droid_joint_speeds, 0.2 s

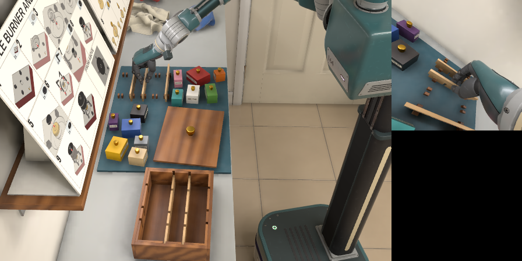R joints 69 69 -95 89 45 -38 59, 588 -397 49, 5 -2 -100, 98 -21 6, 0, tips 15 39 124, 25 54 126, 6 54 125, -10 40 59, -19 36 58. Torso joints 743. Base. Camera 647 893 1043, -13 -70 -70, -98 19 0

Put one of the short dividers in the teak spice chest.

[0.04, 0.04, 0.02, 0.06, 0.04, -0.05, -0.04, 1.00, 0.000, 0.000, 0.000, 0.000, 0.000, 0.000, 0.000, 0.000, 0.000, 0.000, 0.000, 0.000, 0.000, 0.000, 0.000, 0.000, 0.000, 0.000, 0.00]
